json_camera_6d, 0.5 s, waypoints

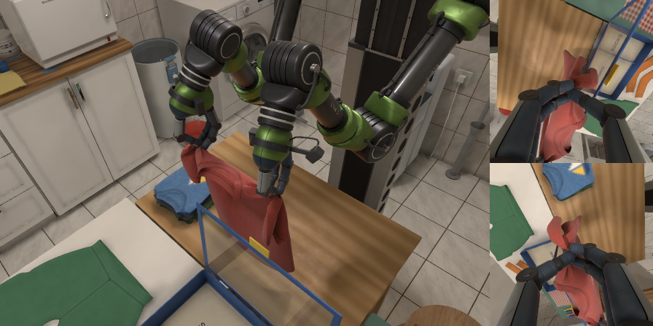R -99 -46 791, 6 71 70, 85 -41 34, 0, tips 0 -4 140, 12 6 144, -12 7 144. L 54 49 680, 6 71 70, -48 64 -60, 0, tips 0 3 141, 12 -5 144, -12 -8 145. Base. Camera 909, -5 -71 -70
{"right": {"position": [-0.099, -0.046, 0.791], "rotation": [-0.523, -0.577, 0.627, 0.850, -0.406, 0.336], "gripper": 0.000, "thumb": [0.000, -0.004, 0.140], "index": [0.012, 0.006, 0.144], "middle": [-0.012, 0.007, 0.144]}, "left": {"position": [0.054, 0.049, 0.680], "rotation": [0.877, 0.298, -0.378, -0.477, 0.638, -0.605], "gripper": 0.000, "thumb": [0.000, 0.003, 0.141], "index": [0.012, -0.005, 0.144], "middle": [-0.012, -0.008, 0.145]}, "base": [0.000, 0.000, 0.000]}

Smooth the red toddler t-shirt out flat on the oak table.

{"right": {"position": [-0.105, -0.031, 0.795], "rotation": [-0.524, -0.545, 0.655, 0.851, -0.290, 0.438], "gripper": 0.000, "thumb": [0.000, 0.014, 0.130], "index": [0.012, -0.010, 0.136], "middle": [-0.012, -0.011, 0.135]}, "left": {"position": [0.048, 0.065, 0.685], "rotation": [0.877, 0.329, -0.350, -0.478, 0.521, -0.707], "gripper": 0.000, "thumb": [0.000, -0.016, 0.129], "index": [0.012, 0.012, 0.135], "middle": [-0.012, 0.012, 0.135]}, "base": [0.000, 0.000, 0.000]}
